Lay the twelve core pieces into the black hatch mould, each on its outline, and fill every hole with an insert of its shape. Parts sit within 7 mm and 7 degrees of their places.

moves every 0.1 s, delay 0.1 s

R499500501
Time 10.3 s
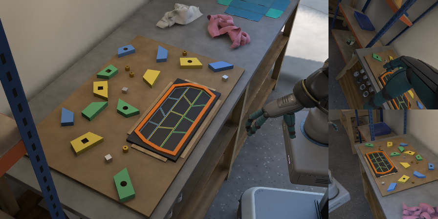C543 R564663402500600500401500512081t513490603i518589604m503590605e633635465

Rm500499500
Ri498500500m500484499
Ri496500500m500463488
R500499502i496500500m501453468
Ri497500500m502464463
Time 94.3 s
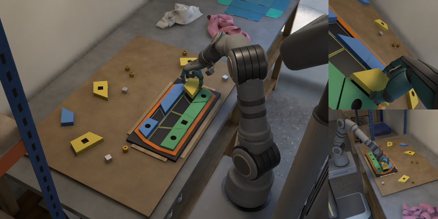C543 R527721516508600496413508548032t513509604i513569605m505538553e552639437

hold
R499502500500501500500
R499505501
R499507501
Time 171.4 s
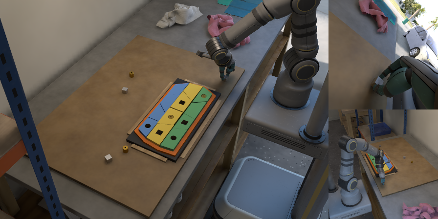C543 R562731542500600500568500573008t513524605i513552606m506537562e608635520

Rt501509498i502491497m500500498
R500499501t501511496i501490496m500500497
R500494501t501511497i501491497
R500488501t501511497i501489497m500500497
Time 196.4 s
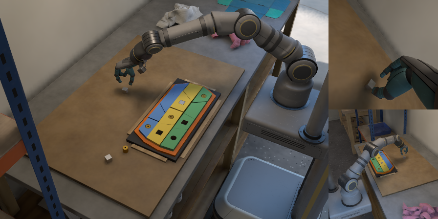C543 R465724522500600500405500532017t512519604i513560606m505536562e568663525

R499515501
R499515501
R499514501
R499510501
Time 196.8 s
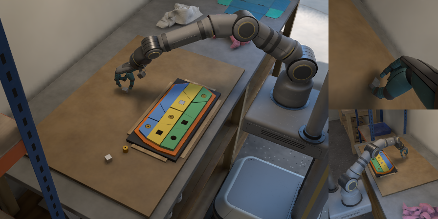C543 R465729522500600500405500532017t512519604i513560606m505536562e567665525

R500507501500501500500
R500503501
hold
hold
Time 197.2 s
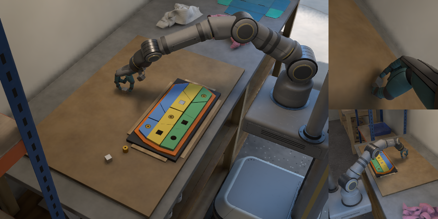C543 R465731522500600500406500533017t512519604i513560606m505536562e566666525

Rt501503500i500496500
Rt501505500i500494500
Rt500505500i500494500
Rt500504500i500494500
Rt500504500i500494500
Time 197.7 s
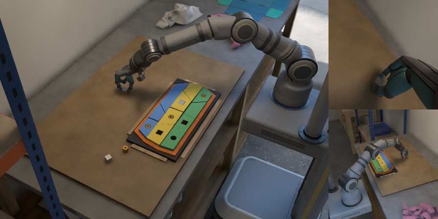C543 R465731522500600500406500533009t513523604i513554606m505536562e566666525

Ri500493500
Rt500502499i500495498
R501500501t500506498i501492497m500500498
R501499501t501511497i502490496m501500497
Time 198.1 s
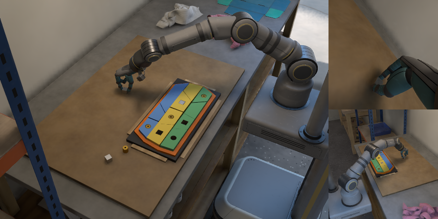C543 R465731522500600500406500533008t513523605i513551606m505536562e566666525

R501494501i502492497
R500488501t501512497i502491497m500500497
R500479501m500500497
R501472500i501490497
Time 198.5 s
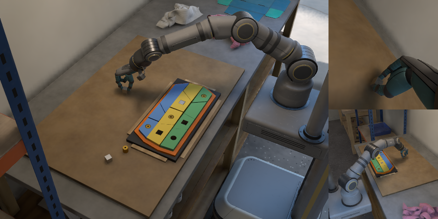C543 R465729522500600500406500533007t513524604i514551605m505536559e567665525

R505469497m500500497
R510470492500501499500
R520477484501502498500e514479496
R528485476501503497500t501510497m500500498
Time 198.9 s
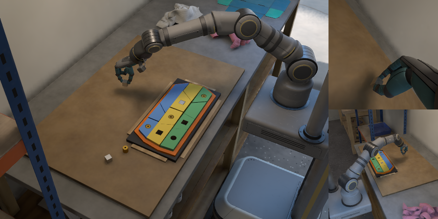C543 R466719520500600500406500533007t513525604i513551606m505537555e570660524

R537493467502504497500
R543497462502504496500
R546499459502505495500m500501499
R547499459502505495500
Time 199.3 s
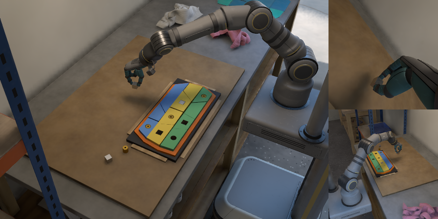C543 R479717509504600502407503538006t513525604i513551606m505537554e578651519

R547500459502505495500
R547500459502505495500
R547501460501505495500
R547501459501505495500
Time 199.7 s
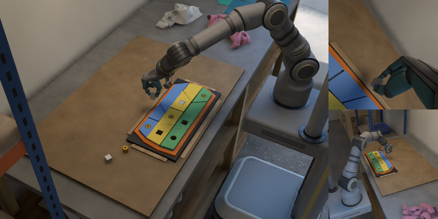C543 R496717494510599504410507543007t513525604i513551606m505538553e586645513

R546503461501504495500
R543504463502504495500
R536505468501504495500
R529505474501503496500
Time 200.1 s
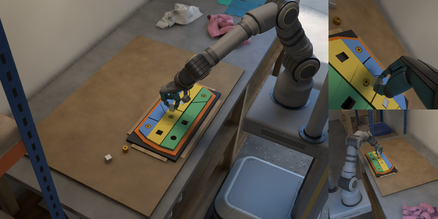C543 R512718481515599505413511548007t513525604i513551606m505538553e591643509

R520504483500502497500
R512502491
R505501497
hold
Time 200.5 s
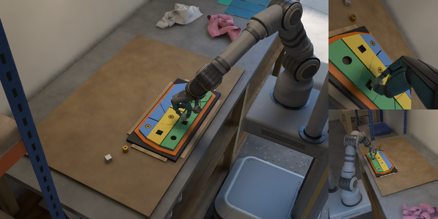C543 R518719474518598505415513550007t513525604i513551606m505538553e592643507

hold
R500499501
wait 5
R500499502
hold
hold
R500504503
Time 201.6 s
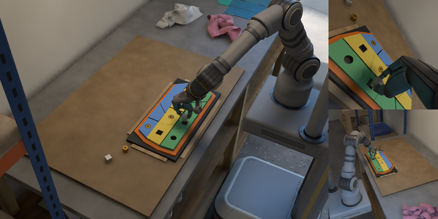C543 R519719474519598505415514550007t513525604i513551606m505538553e592643507

R499507504
R499510504
R499508502
R500506501
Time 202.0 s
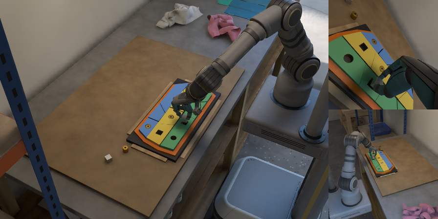C543 R518722475519598505415514550007t513525604i513551606m505538553e591643507

R500504501
R499502501500500501500
R498501501500500503500
R500500501498500507500
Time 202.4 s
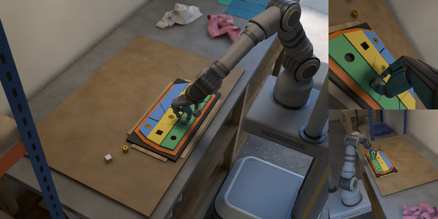C543 R518723475518598505414513550007t513525604i513551606m505538553e591643507

R503501502497500511500
R505502502496500513500
R505503502496500513500t501507498i501492497
R503504502497500509500t500503499i500497499
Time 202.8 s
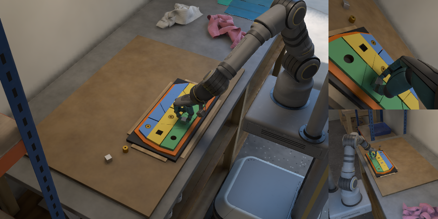C543 R519724475504600501413503550007t513525604i513551606m505538553e595641508

R502504502t500499500i500501500
Rt500499500i500502500
Rt500498500i500502500
Rt500498500i500502500
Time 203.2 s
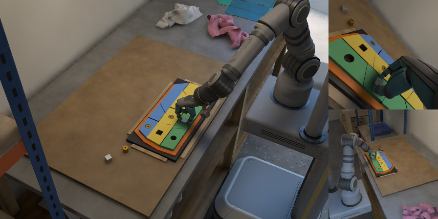C543 R519725475500600500413500550010t513523604i513553606m505538553e597640508

Rt500496500i500503500
Rt500498500i500505500m500499504
Rm500499506
R499499503t500499501i499504500m500499506
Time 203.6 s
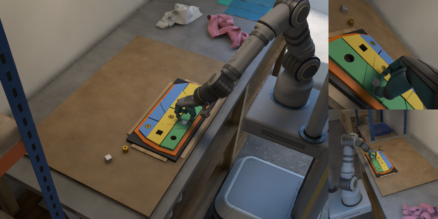C543 R519725475500600500413500550014t513520604i513558606m506537556e596640508

R495497506500502500500m500500505
R489494512500505500500t500499500i500501500m500500502
R480490519500510500500m500500502
R472488527500513500500m500500502
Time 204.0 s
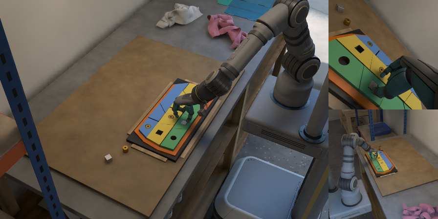C543 R516724478500600500416500554016t512519605i513560606m506536561e595641508

R465487534500517500500
R461491539500519500500
R460496539500519500500
R462501537500518501500
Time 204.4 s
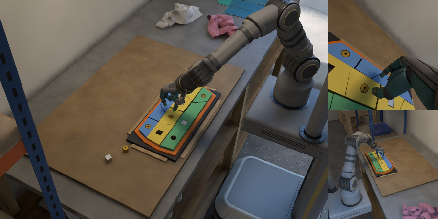C543 R503721490500600500429500571017t512519604i513560606m506536562e588645508

R468504531500515501500
R476505524500512501500
R485505516500507500500
R492503510500504500500
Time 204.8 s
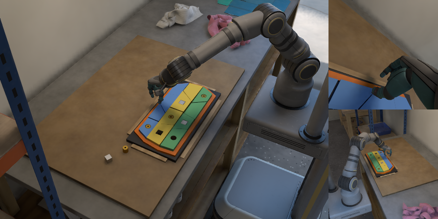C543 R493722499500600500441500581017t512519604i513560606m506536562e580651508

hold
R499500502
hold
hold
B500502500
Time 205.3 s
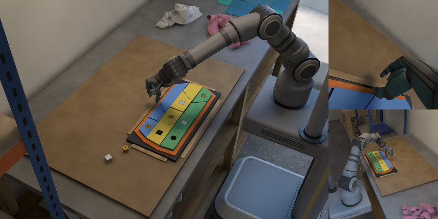C543 R492723500500600500443500582017t512519604i513560606m506536562e579651508

B500509500
B500521500
B500535500
B500547500
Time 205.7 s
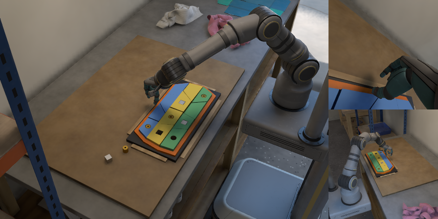C543 R489723494500600500442500582017t512519604i513560606m506536562e576651502

B500557500
B500564500
B500568499
B500570499
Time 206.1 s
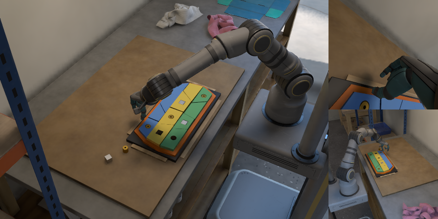C543 R477723472500600500442500582017t512519604i513560606m506536562e564651481

B500569500
B500565500
B500558500
B500549500
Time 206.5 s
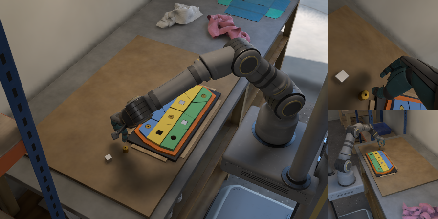C543 R464723449500600500443500582017t512519604i513560606m506536562e551651458

B500539500
B500526500
B500513500
hold
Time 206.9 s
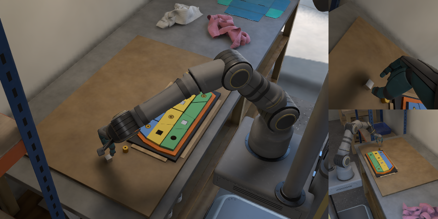C543 R458723439500600500443500582017t512519604i513560606m506536562e545651447

hold
hold
hold
hold
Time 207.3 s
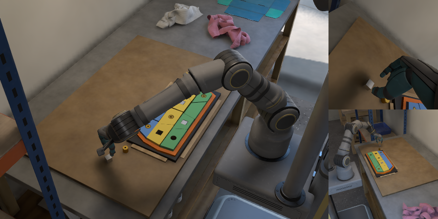C543 R459723439500600500443500582017t512519604i513560606m506536562e545651447

hold
R500504501
R500508501
R499513501
R499515501
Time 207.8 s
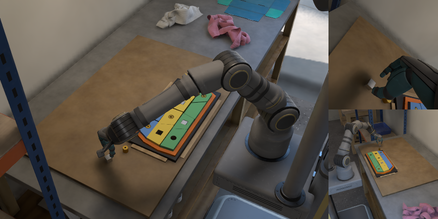C543 R458725439500600500442500582017t512519604i513560606m506536562e545652447

R499516501
R500514501
R500510502
R500507502t500503500i499496500
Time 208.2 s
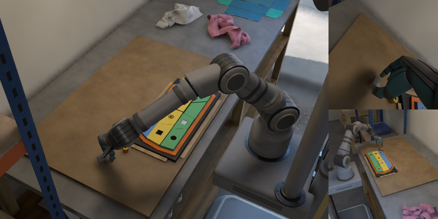C543 R458730439500600500442500582017t512519604i513560606m506536562e543654447

Rt500505500i499494500
Ri500494500
R500500501t500504500i501493499
Rt500504500i501493500
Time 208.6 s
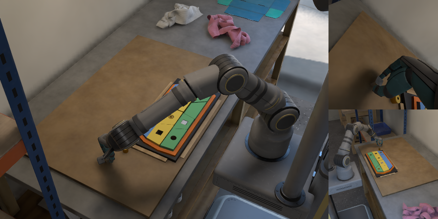C543 R458731439500600500443500582009t513523604i513554606m506536562e543654446

Ri500496500
Rt500503499i500496499
Rt501507498i501493497m500500498
R500499501t501510497i502490496m500500497
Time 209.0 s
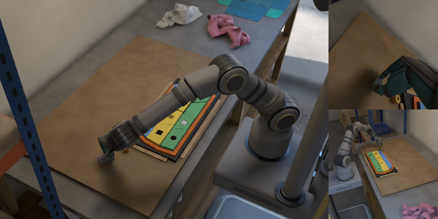C543 R458731439500600500443500582007t513524604i513551606m506536562e543654446

R500494501
R500487501t501511497i502490497m500500497
R501478501m500500497
R501472501
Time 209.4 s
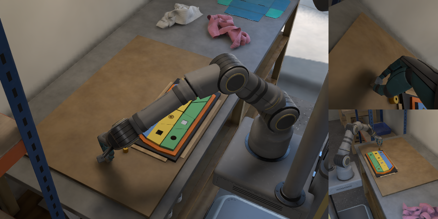C543 R458728439500600500442500582006t513525604i514551605m506536558e544653447

R504470503500503499500m500500497
R508471506500507499500
R516478511499513498500
R524485516499519497500m500500498
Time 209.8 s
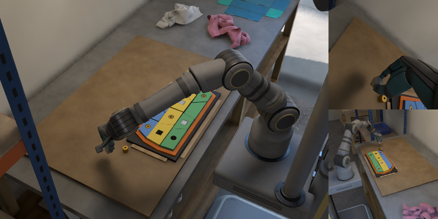C543 R460718441501600500448501586006t513525604i514551605m506537555e547650448

R532493521498526495500
R537497525498531494500
R539499526497533495500m500501499
R541500527497534495500
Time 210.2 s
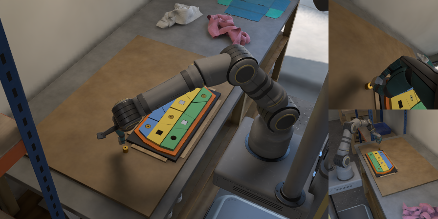C543 R472717448506600496480505598007t513525604i514551605m506537554e550647449

R541501527496534495500
R541502528496534495500
R540503527496533496500
R538504526496531496500
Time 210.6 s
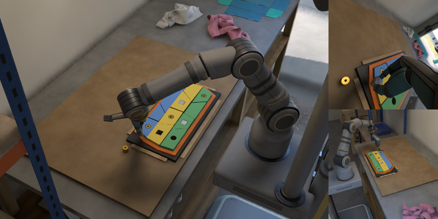C543 R486717457508599489520510597007t513525604i514551605m506537553e553644453

R532504522496526497500
R526504518496521498500
R517504512497514499500
R511503508498509499500
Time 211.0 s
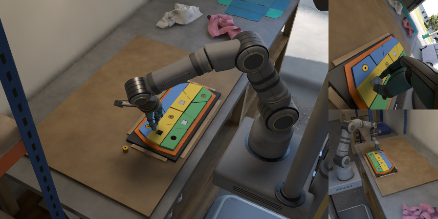C543 R496719463506598482546513588007t513525604i514551605m506537553e557642456

hold
R502500502500502500500
hold
Rt502510498m500500499
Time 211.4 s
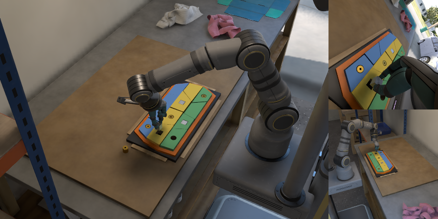C543 R497719464505598481550514586007t513525604i514551605m506537553e557642456

hold
R500500501
R501504500500500498500
R502507500
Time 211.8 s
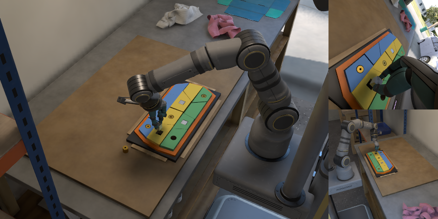C543 R497719464506598481550513586007t513525605i514551605m506537552e557642456

R502509499500500498500
R502508500
R501506501
R500504502
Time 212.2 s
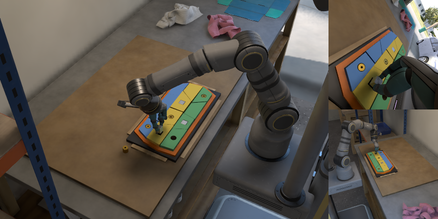C543 R498722464507598481550512586007t513525605i514551605m506537552e556642456

hold
R499502502502500501500
R500501501507500502500
R501502499511500503500
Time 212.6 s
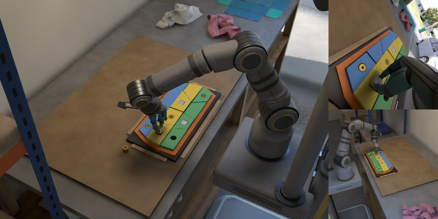C543 R498723464507598484550510586007t513525605i514551605m506537552e556643455

R502502497513500504500
R502504496513500504500t501508498i500492498
R501504497509500503500t500503499i500497499
R500504498t500499500i500501500
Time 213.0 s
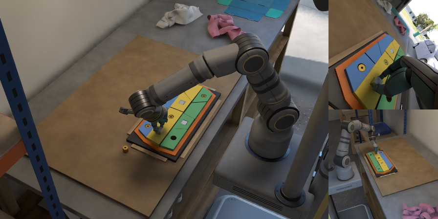C543 R498725463502600499550500587007t513525605i513552606m506537552e556643453

R500503500t500499500i501501500
Rt500498500i500502500
Rt500497500i500502500
Rt500496500i500505500m500500502
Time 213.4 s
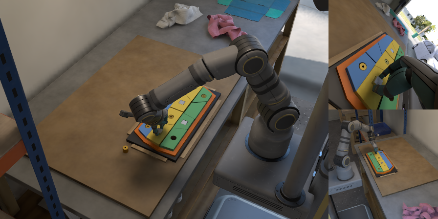C543 R498725463502600500550499587011t513522605i513554606m506537552e555643452

Rt500498500m500499505
hold
R498499500500499500500t500499500i500502500m500500505
R493497497500496500500i499501500m499500505
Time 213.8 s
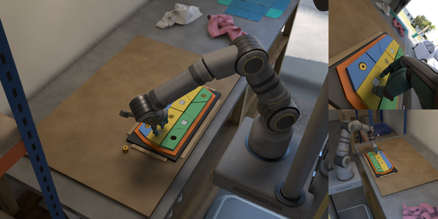C543 R498725463502600500549499587015t513520605i513558606m506537558e555643452

R484494492500491500500
R472492485500484500500m500500503
R461491480500478501500
R452492475500473501500
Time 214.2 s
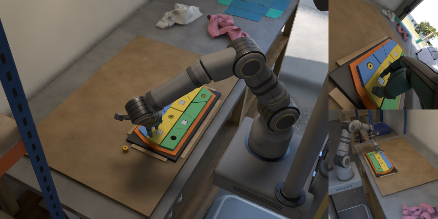C543 R490723459502600500535499594016t513519605i513559606m505536562e552645450

R450494474499471502500
R455498476499474502500
R465501482499480502500
R477503489500487501500
